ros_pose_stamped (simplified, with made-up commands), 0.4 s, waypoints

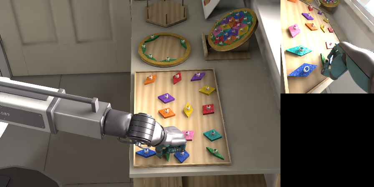R 703 59 17, 0 0 -100, 61 79 0, 2, tips 18 32 104, 19 63 104, 6 36 86, -9 31 79, -18 32 70. Camera 874 -870 1154, -19 70 -68, 97 22 -4
pose: {position: {x: 0.7031, y: 0.0592, z: 0.0174}, orientation: {x: -0.323, y: -0.946, z: 0.000, w: 0.001}}
gripper: {position: 0.0021}
thumb: {thumb_x: 0.0175, thumb_y: 0.0323, thumb_z: 0.1039}
index: {index_x: 0.0185, index_y: 0.0631, index_z: 0.1045}
middle: {middle_x: 0.0063, middle_y: 0.0358, middle_z: 0.0861}
ring: {ring_x: -0.0088, ring_y: 0.0314, ring_z: 0.0786}
little: {little_x: -0.0184, little_y: 0.0319, little_z: 0.0705}

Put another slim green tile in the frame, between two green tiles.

pose: {position: {x: 0.7030, y: 0.0591, z: 0.0106}, orientation: {x: -0.323, y: -0.947, z: 0.000, w: 0.001}}
gripper: {position: 0.0003}
thumb: {thumb_x: 0.0175, thumb_y: 0.0369, thumb_z: 0.1040}
index: {index_x: 0.0188, index_y: 0.0580, index_z: 0.1032}
middle: {middle_x: 0.0063, middle_y: 0.0357, middle_z: 0.0856}
ring: {ring_x: -0.0091, ring_y: 0.0315, ring_z: 0.0779}
little: {little_x: -0.0181, little_y: 0.0320, little_z: 0.0709}
